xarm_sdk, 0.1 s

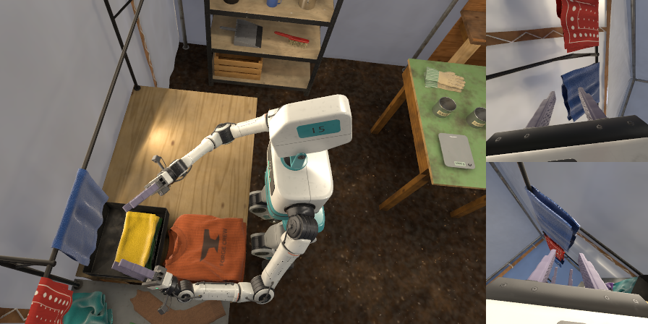R 664 150 1181, 58 74 35, 57 -6 -82, 57. L 678 352 1172, 78 -30 55, -56 5 82, 58. Base. Camera 341 550 2304, -7 -45 -89, -100 4 6
right.set_servo_cartesian([664.5, 149.9, 1180.6, -66.8, -27.0, -48.9])
right.set_gripper_position(381)
left.set_servo_cartesian([678.4, 352.5, 1172.1, 56.2, -7.3, 74.1])
left.set_gripper_position(387)
base.move(0.0, 0.0, 0.0)

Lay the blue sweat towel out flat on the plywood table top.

right.set_servo_cartesian([673.9, 150.2, 1192.1, -64.7, -28.7, -49.9])
left.set_servo_cartesian([685.1, 347.2, 1179.2, 53.2, -7.9, 74.5])
left.set_gripper_position(390)
base.move(0.0, 0.1, 0.0)
